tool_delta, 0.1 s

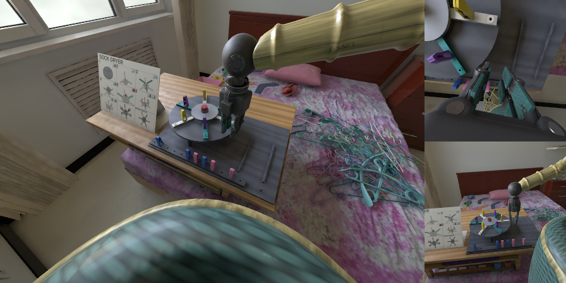R 66 352 363, 0 100 1, 79 1 -61, 24. Camera 524, 0 76 65, 100 0 0

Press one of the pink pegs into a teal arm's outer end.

R454539521499499489500
